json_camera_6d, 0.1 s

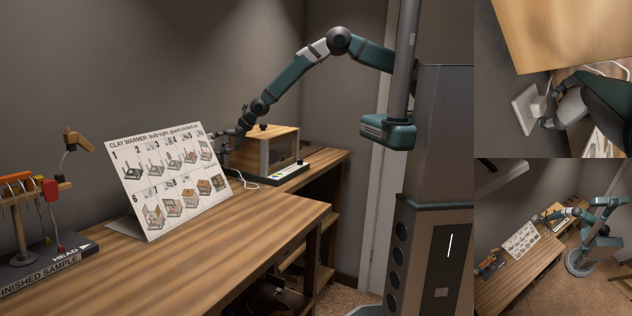R -83 -53 1405, -97 22 14, 26 90 36, 35, tips 15 13 124, 15 82 126, 6 43 74. Base. Camera 471, 0 -96 -27
{"arm": {"position": [-0.083, -0.053, 1.405], "rotation": [0.046, -0.381, 0.923, 0.257, 0.898, 0.357], "gripper": 0.035, "thumb": [0.015, 0.013, 0.124], "index": [0.015, 0.082, 0.126], "middle": [0.006, 0.043, 0.074]}, "base": [0.000, 0.000, 0.000]}

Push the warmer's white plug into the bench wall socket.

{"arm": {"position": [-0.077, -0.050, 1.398], "rotation": [0.043, -0.366, 0.930, 0.295, 0.894, 0.338], "gripper": 0.034, "thumb": [0.015, 0.013, 0.124], "index": [0.015, 0.080, 0.126], "middle": [0.006, 0.043, 0.073]}, "base": [0.000, 0.000, -0.001]}
